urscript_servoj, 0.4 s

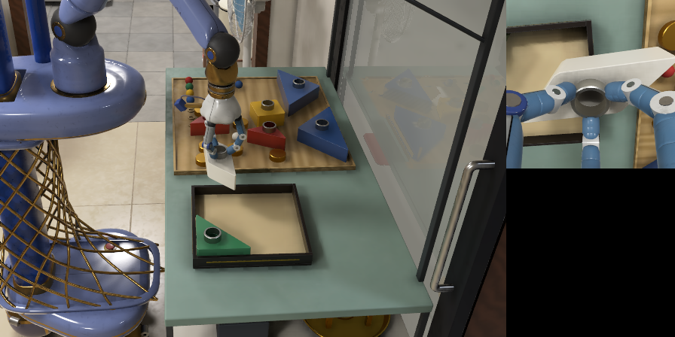R joints 40 34 -7 94 5 53 -102, 414 -346 983, 0 1 -100, 59 81 1, 31, tips 0 -24 145, 21 12 145, -19 11 145. Torso joints 586. Base. Camera 315 -1566 1796, 12 81 -58, 99 -11 5
servoj([0.6930, 0.5987, -0.1142, 1.6356, 0.0868, 0.9213, -1.7858])
rq_move(200)
set_thumb([0.000, -0.024, 0.145])
set_index([0.021, 0.012, 0.145])
set_middle([-0.019, 0.011, 0.145])
set_torso([0.586])
set_base([0.000, 0.000, 0.0000])

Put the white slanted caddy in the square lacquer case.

servoj([0.8202, 0.7199, -0.1481, 1.4432, 0.1182, 0.9902, -1.9415])
rq_move(227)
set_thumb([0.000, -0.003, 0.134])
set_index([-0.008, -0.004, 0.127])
set_middle([0.008, -0.005, 0.127])
set_base([0.000, 0.000, 0.0006])
